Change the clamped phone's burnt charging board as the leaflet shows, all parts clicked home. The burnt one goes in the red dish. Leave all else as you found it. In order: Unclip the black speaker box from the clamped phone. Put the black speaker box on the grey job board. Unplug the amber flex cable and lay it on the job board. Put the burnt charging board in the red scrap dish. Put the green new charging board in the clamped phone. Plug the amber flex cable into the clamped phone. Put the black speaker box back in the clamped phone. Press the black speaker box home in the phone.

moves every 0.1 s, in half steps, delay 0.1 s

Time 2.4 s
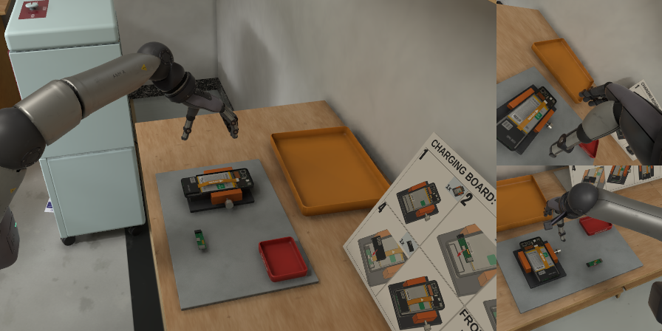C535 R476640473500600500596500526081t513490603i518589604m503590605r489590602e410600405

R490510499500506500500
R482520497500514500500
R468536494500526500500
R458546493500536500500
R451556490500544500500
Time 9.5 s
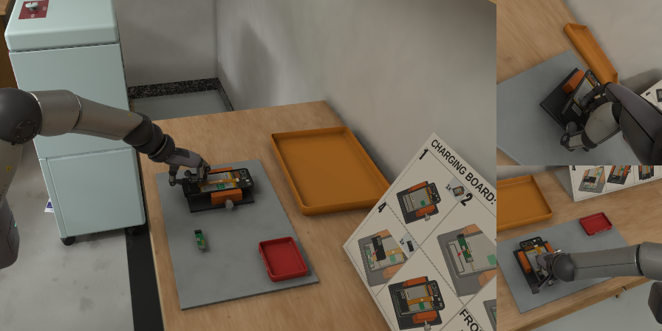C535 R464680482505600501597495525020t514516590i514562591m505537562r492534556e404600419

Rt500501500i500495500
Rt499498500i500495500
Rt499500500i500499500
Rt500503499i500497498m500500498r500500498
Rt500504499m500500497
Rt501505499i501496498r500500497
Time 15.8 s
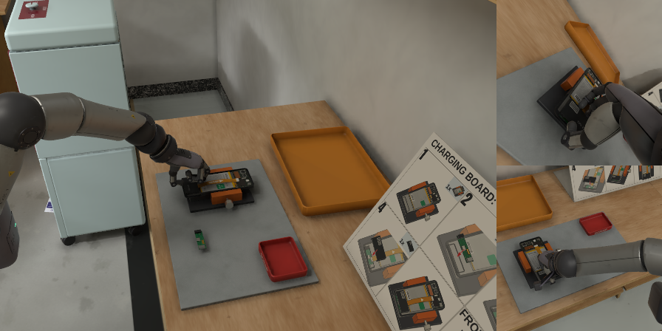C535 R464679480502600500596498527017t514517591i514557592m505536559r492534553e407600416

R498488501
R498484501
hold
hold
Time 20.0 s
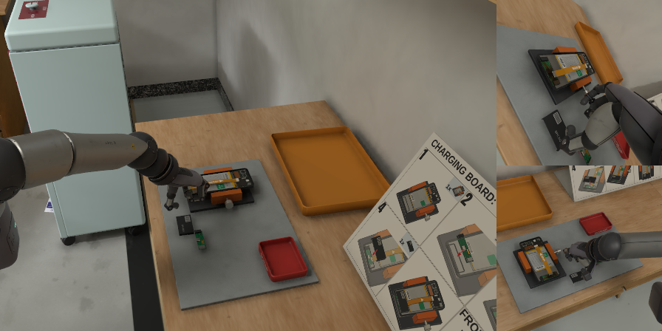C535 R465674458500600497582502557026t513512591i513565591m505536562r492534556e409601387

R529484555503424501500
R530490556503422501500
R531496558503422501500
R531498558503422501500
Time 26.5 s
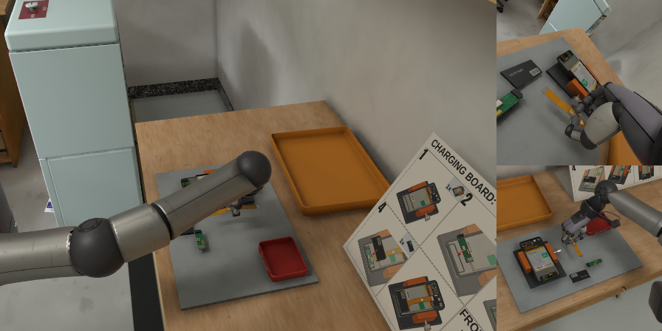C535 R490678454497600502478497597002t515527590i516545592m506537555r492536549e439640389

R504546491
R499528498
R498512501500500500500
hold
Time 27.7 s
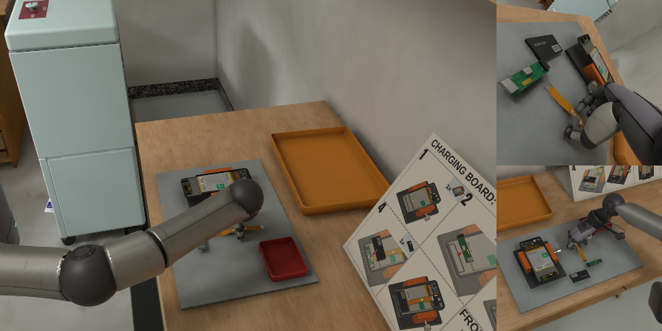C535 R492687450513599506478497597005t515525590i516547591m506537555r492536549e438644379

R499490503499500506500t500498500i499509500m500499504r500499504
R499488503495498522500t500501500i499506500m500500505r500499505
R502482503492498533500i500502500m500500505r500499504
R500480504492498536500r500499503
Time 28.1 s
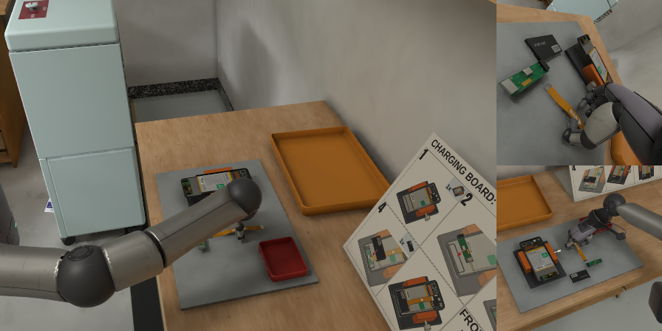C535 R492686450511599506478497597011t514522590i514556592m506537559r492534553e437643378

R499482503494498528500
hold
Rm500500501
hold
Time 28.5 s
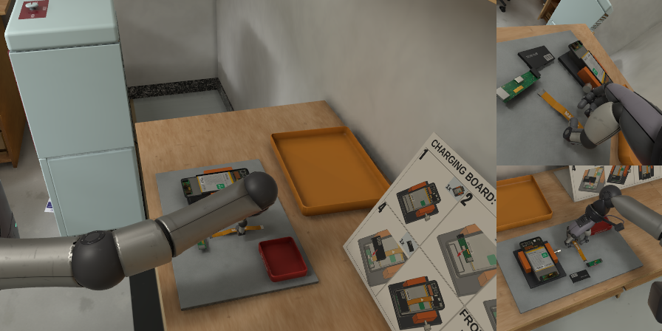C535 R492684450497600503477496597011t514523591i515556591m506537562r492534555e439644386

hold
hold
R495472503t500501500i500499500
R487446510502500499500t501506498i501494498m500500498r500500499
R462434530506500499500t500501499i500498499m499500500r500500501
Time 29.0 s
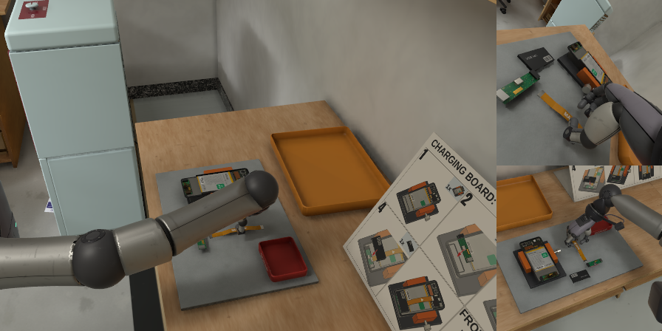C535 R491682450496600503477496597010t514524590i515556591m506537562r492534555e440644387

R435440550509498499500t501507497i501493497m500500499r500500499
R413460568510496501500t500500501i500499501m500500501r500500501e485482469
R399478577512496500500t500502500i500497500r500501500e489486471
R395490582512496500500t500506498i501493498m500500498r500501498e492490479
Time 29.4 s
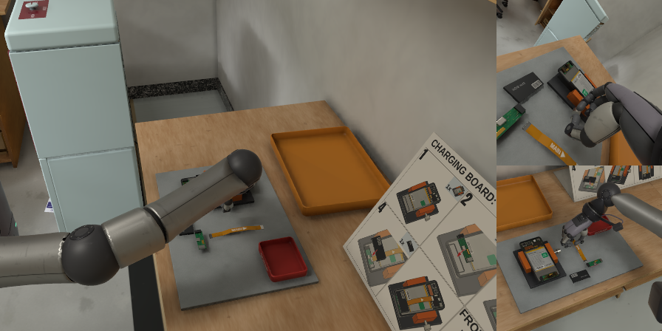C535 R482674458496600507476492597003t515528589i515550590m505537562r492534555e438639385

R397498580512498500500t500499500i500499500m500500501r500500501e493492485
R411506569510498501500t500498501i500503501m500500501
R431514552
R456512532i499503502
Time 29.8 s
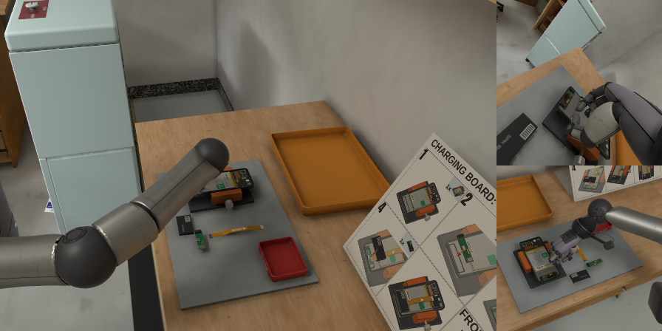C535 R468674470497599512475487596002t515529589i515550590m505537562r492534556e436637382

R477508516
hold
hold
hold
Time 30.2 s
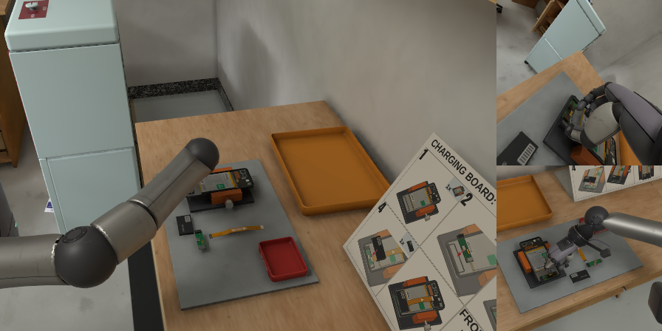C535 R464675473496599514475486596004t515527590i515552592m505537563r492534556e436637382

hold
R498510501
R498520501
R498526501
R498526501
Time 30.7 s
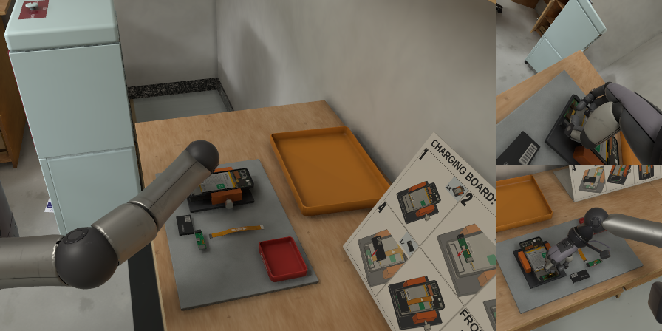C535 R464677473496599514475486596004t515527590i515552592m505537563r492534556e437638382

R497520502
R499514503
hold
hold
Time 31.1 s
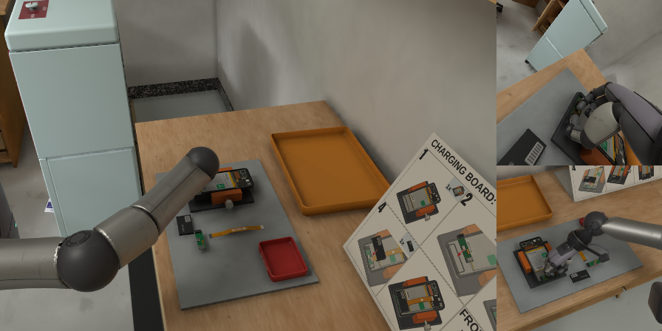C535 R464680473496599514475486596004t515527590i515552592m505537563r492534556e437639382

R498502501
Rt499499501
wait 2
Rt500504501i501495500
hold
Ri501494500
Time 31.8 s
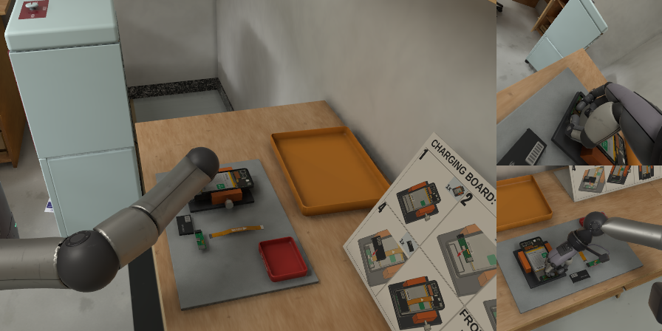C535 R464680473496599514475486596002t515529590i515550592m505537563r492534556e437639382

Rt500498500i501494499
R498502504t500500499i500498499r500500499
Rt501504498i501496497m500500498r500500498
Rt501510495i501493495m500500497r500500497
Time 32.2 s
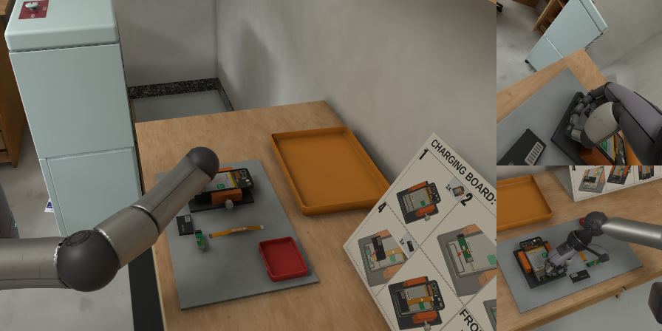C535 R464680473496599514475486596000t515528590i516546592m505537563r492534556e437639382

Rt502513494i502490494
Rm500500497r500500498
Rm500500497r500500498
Rr500500498
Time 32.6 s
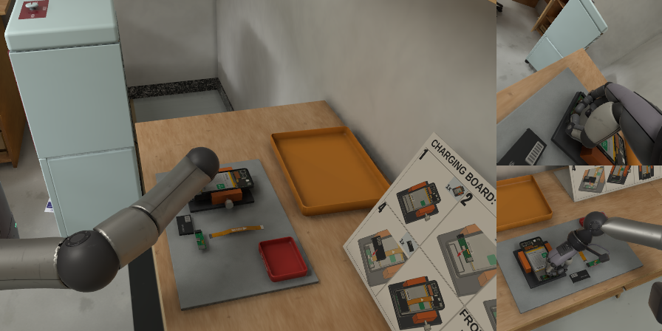C535 R464680473496599514475486596000t515529590i516546591m506537559r492534553e437639382

Rm500500497r500500498
hold
R498498501m500500498r500500498
R497496502m500500498r500500498
R498492504
R498490504
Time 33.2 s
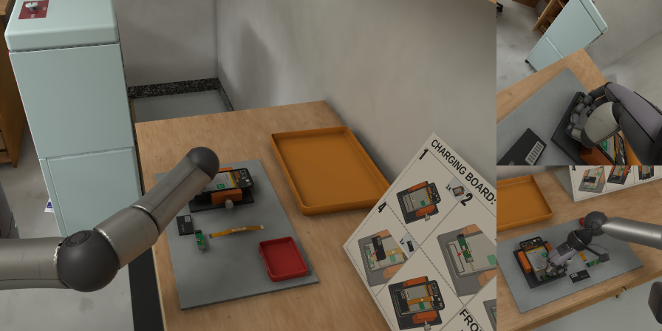C535 R464680473496599514475486596000t515529591i516546592m506537555r492534549e437639382

R497486502t501513493m500501498r500501499
R498484501t501513493i502489494
R498484501
R500484500
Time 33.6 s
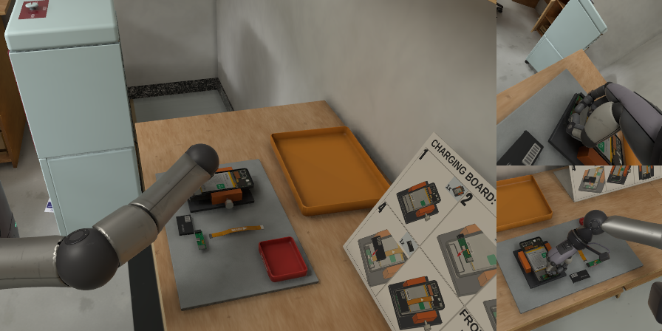C535 R464678473496599514475486596000t514531590i516546592m506538553r492535548e437638382

Ri502488492r500501499
hold
hold
hold
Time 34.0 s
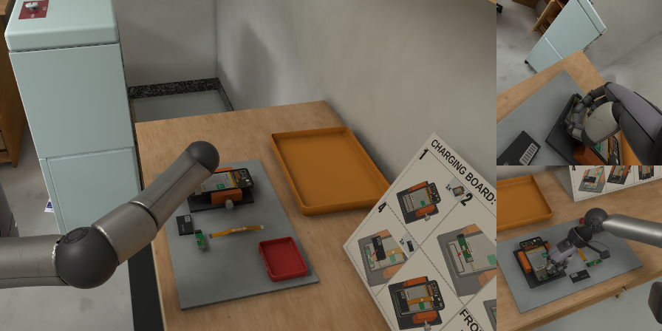C535 R464677473496599514475486596000t514531590i516546593m506538553r492536547e437638382

R511484488500504500500
R530474472498508501500
R555472449497516499500
R576482429497524499500
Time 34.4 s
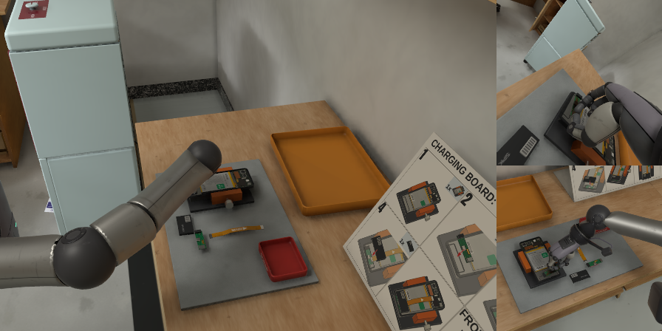C535 R466675471496599513477486596000t514531591i516546593m506538553r492536547e436637381

R589490416496528500500
R596496412496532500500e494512471
R598498411494532499500
R598498411494532499500
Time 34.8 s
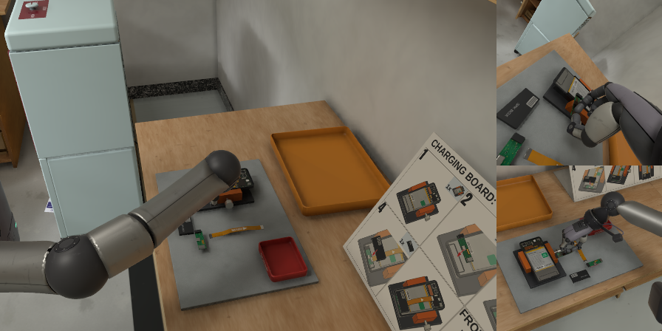C535 R480673458498599512492488599000t514531591i516546593m506538553r492536547e435637377

R597498409494532499500
R597498409496532500500
R598500408496532500500
R597500409496532500500
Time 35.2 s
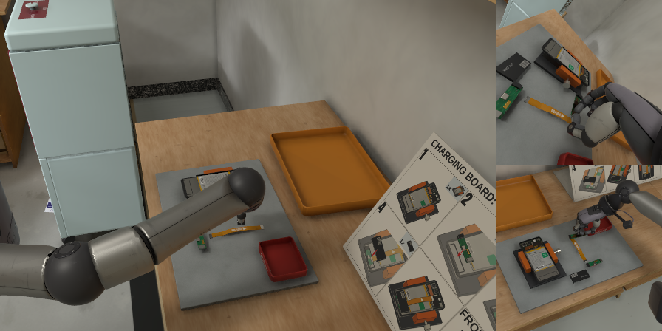C535 R496673443500600510509490599000t514531591i516546593m506538553r492536547e435639375

R597502409494532499500
R591508415494532499500
R571522432496526498500
R546532457
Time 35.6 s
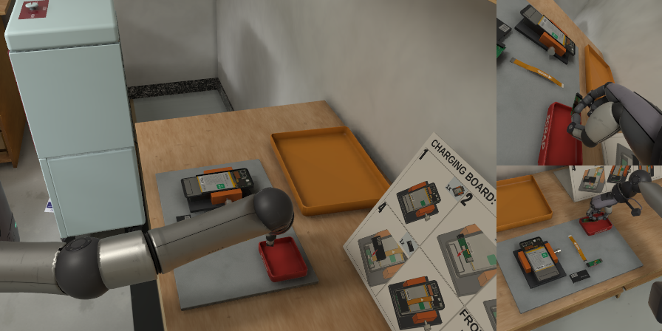C535 R511674429501600508526492596000t514531591i516546593m506538553r492536547e437641380

R524528478499508498500
R509516492499504498500
Rt504512493
hold
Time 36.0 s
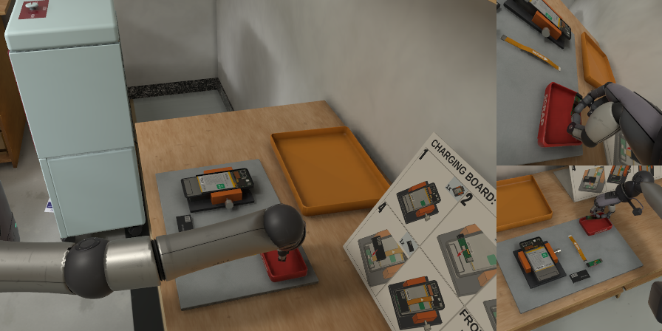C535 R515678425502600507531493595000t514531591i516546593m506538553r492536547e438643382

hold
hold
hold
R498496501
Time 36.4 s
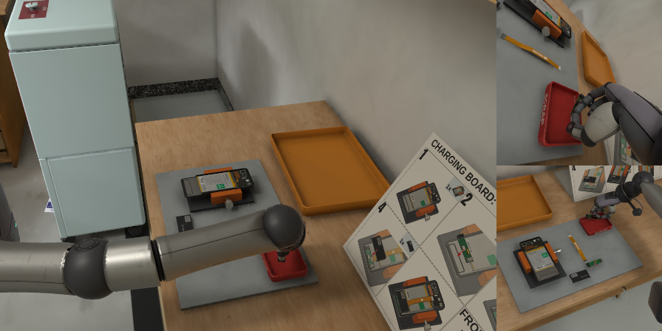C535 R515678424502600507531493595000t515530591i516546592m506538553r492536547e438643382

hold
hold
R497496502
hold
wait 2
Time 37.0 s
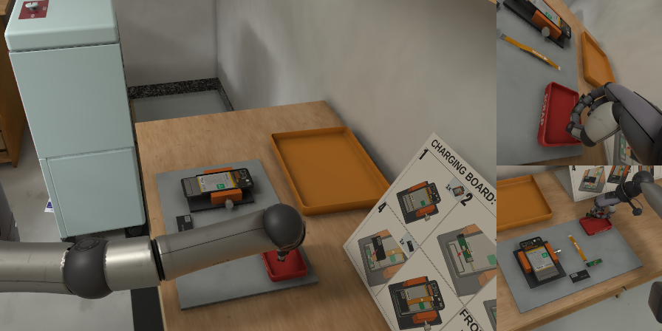C535 R515678425502600507531493595000t515530591i516545592m506538553r492536547e438643382

R503518508
R504536514
R505550516
R502548511
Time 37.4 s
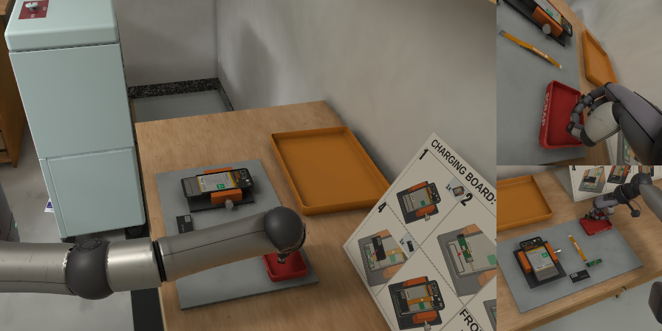C535 R516681426502600507531493595000t515530591i516545592m506538553r492536547e439644383

R499534506
R498518501
Rt501514491
hold
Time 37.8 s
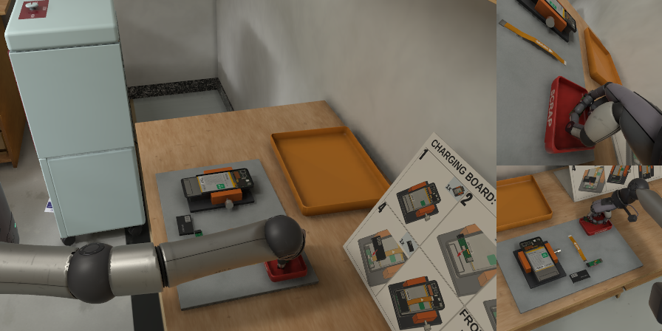C535 R516685427503600508531492595000t516530591i516545592m506538552r492536547e439646382

hold
R500502500
R500496500
R497490499
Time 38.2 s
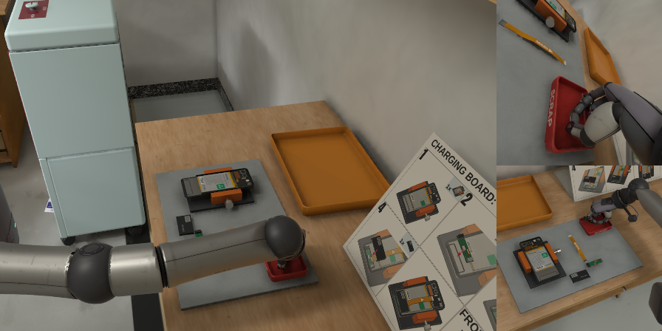C535 R516685427503600508531492595000t516530591i516545592m506538552r492536547e439647382

R494484499
R486484497
R481488495
R479498497e492500468
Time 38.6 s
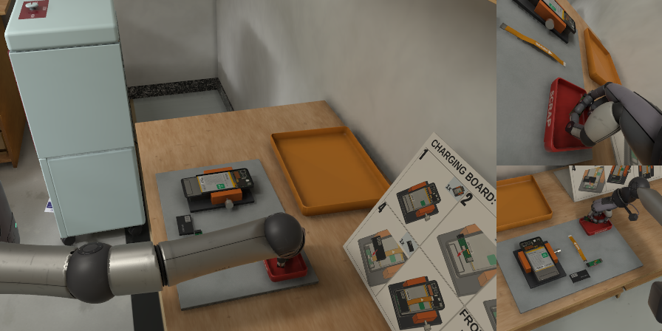C535 R515684426502600507531493595000t516530591i516545592m506538552r492536547e439645382

R485506498
R490512499
R494514501
R497512502
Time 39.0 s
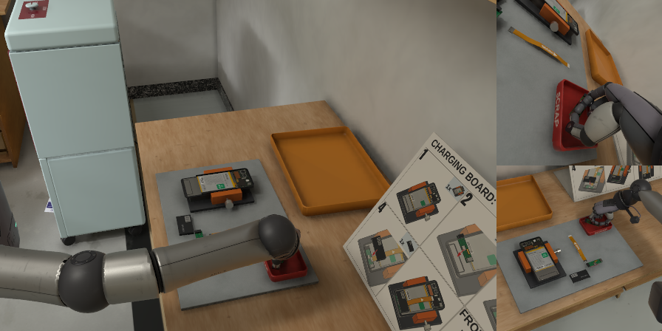C535 R513685425502600507531493595000t516530591i516545592m506538552r492536547e437645377

R497510502
hold
hold
Rt500513493
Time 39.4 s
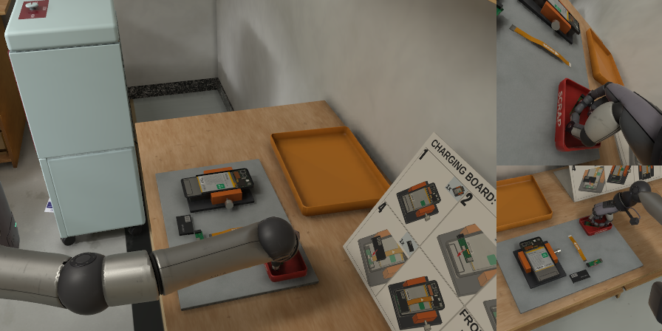C535 R513686426502600507531493595000t516530591i516546592m506538552r492536547e437646377

hold
hold
R498502501t500507497i501494497
R497496499t501500500i500499500
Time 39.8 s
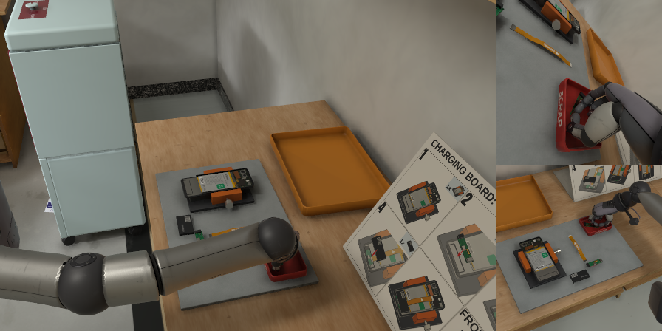C535 R513686426502600507531493595000t515531591i516546592m506538552r492536547e437646377

Rt501498500i500501500
R498496501t501497500i500503500
R498492501t501495500i500505500
R498486501t500498500i499506500m500499503r500499502
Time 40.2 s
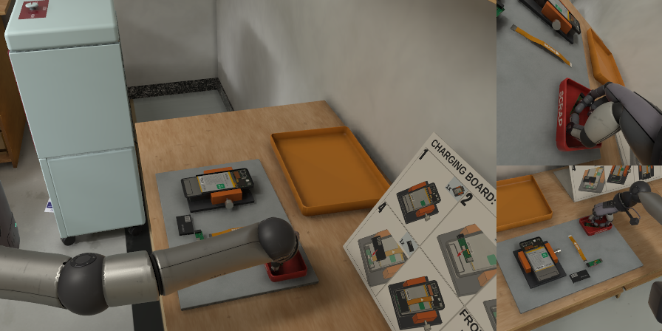C535 R513686426502600507531493595001t516529591i516547592m506538552r492536547e437646377

R498476501t499499500m500499506r500499504
R498466501500498500500m500498506r500498505
R493450504500494500500m500499506r500499505
R481438507500486500500m500500504r500499504
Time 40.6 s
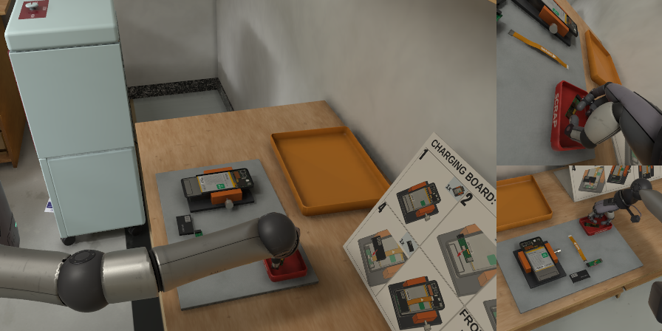C535 R513683425502600507531493595005t515527591i515552592m506536558r492534551e437645377

R451438516500476500500i500499499m500501503r500500503
R420450526500466500500
R393468533500458500500
R381482539502454499500
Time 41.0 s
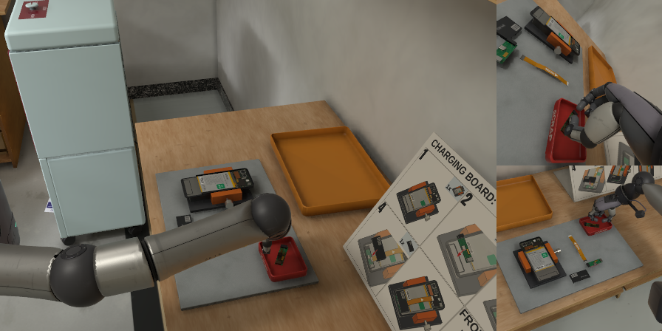C535 R506674428501600507518493598005t515527591i515552592m506537562r492534555e436641376

R374492540503454501500e475500445
R373498541503454501500
R374504540501452502500
R381512539501454502500
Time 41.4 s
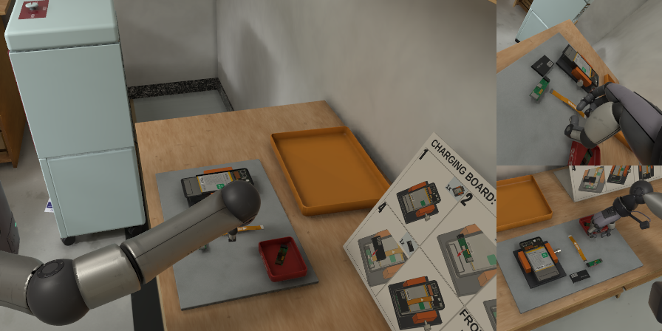C535 R487673435500600508494492599005t515527591i515552592m506537562r492534555e431640368

R406526530501464502500
R437538520501476502500
R467532511
hold
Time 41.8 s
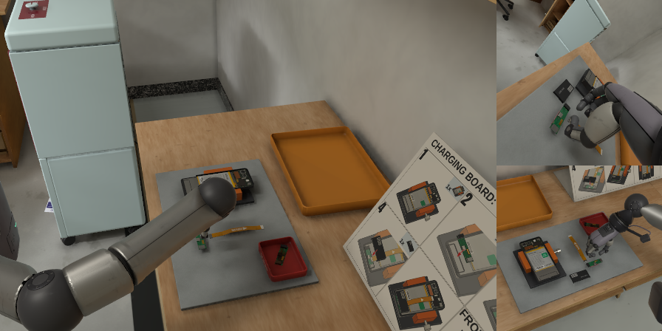C535 R473677439498600508475492597005t515527591i515552592m506537562r492534555e429641364

R495508503
R497502502500498500500
R498500501
hold
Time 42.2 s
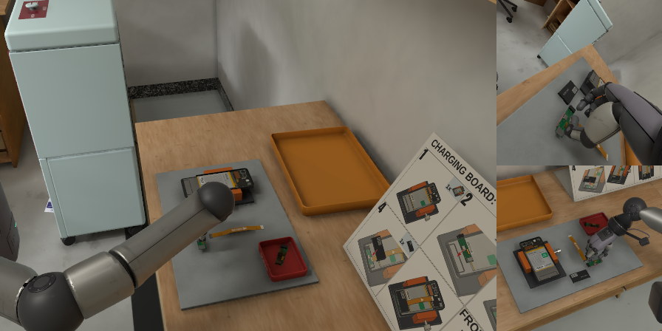C535 R472679440497600508474491596005t515527591i515552592m506537562r492534555e429642363

hold
R499512503
R499524503500502500500
R498530504
R498526501
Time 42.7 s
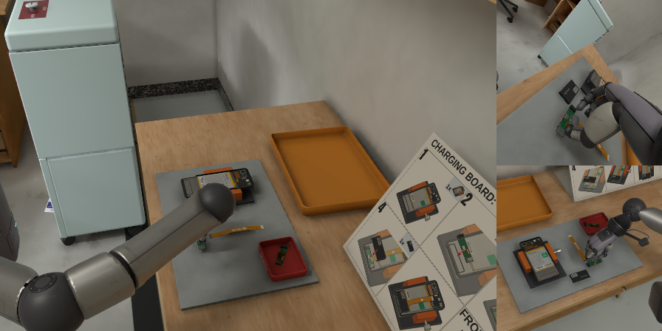C535 R472680440497600508473491596005t515527591i515552592m506537562r492534555e429642363

R498520501
R498514501
hold
hold
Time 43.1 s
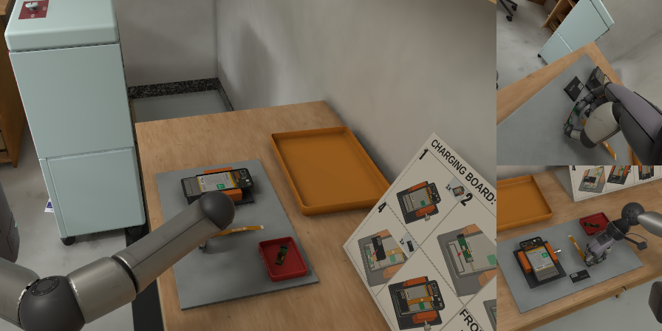C535 R472684440497600508474491596005t515527591i515552592m506537562r492534555e430643363

hold
Rt500504500i501495500
hold
hold
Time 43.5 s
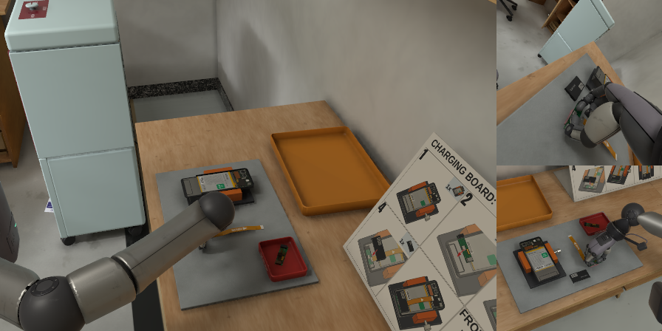C535 R472684440497600508474491596002t515528590i515550592m506537562r492534555e430643363

Rt500503500i500495500
Rt500499500i500499500
Rt500502498i500497498m500500499r500500499
Rt501503498i501496497m500500497r500500497
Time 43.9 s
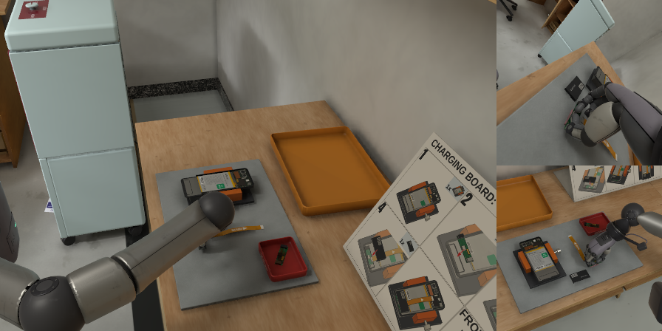C535 R472684440497600508474491596000t514530591i515547592m506537562r492534555e430643363

Rt501504498i501495498
Rm500500497
Rm500500497r500500498
Rr500500498
